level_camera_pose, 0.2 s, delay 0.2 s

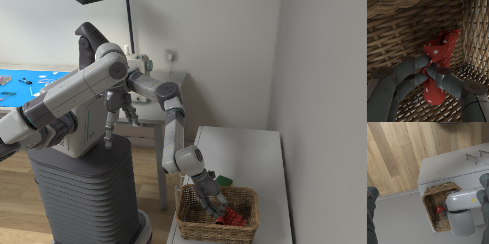R -208 538 874, 0 100 0, 37 0 93, 126, tips 0 -75 146, 12 74 147, -12 74 147. L 105 873 849, 43 88 -21, 79 -48 -37, 0, tips 0 6 145, 12 -6 147, -12 -6 147. Camera 926, -1 51 86, 100 3 0
R448635469500600500537500593126t500500500i500500500m500500500 L526718462543588479579452463000t500500500i500500500m500500500

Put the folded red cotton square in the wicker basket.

L526722462540589480581455462000t500491496i500507497m500509496
